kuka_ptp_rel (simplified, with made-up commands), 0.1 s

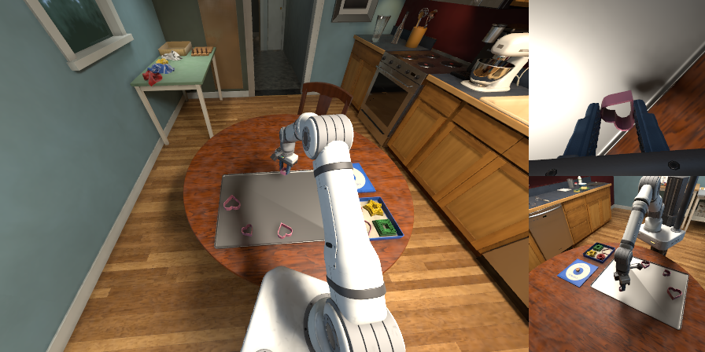R joints -26 53 77 -1 50 50, 644 286 834, 0 -1 -100, 40 92 -1, 33. Torso joints 488. Base. Camera -3 175 1517, 62 22 -75, 33 -94 0

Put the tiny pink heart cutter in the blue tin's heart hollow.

PTP_REL {A1 1.25, A2 -1.71, A3 3.47, A4 -0.01, A5 -1.57, A6 -5.37}
GRIP(28.9)
